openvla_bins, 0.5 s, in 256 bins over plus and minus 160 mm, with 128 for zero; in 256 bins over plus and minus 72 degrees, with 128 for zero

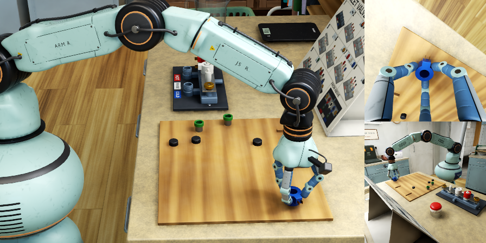R 243 157 1315, 2 87 50, -100 3 -1, 33, tips 0 -26 146, 20 11 147, -22 12 146. Base. Camera 1697, -2 -87 -50

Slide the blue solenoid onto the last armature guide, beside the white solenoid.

113 67 145 128 102 113 31 128 132 127 123 125 125 133 126 126 128 128 128
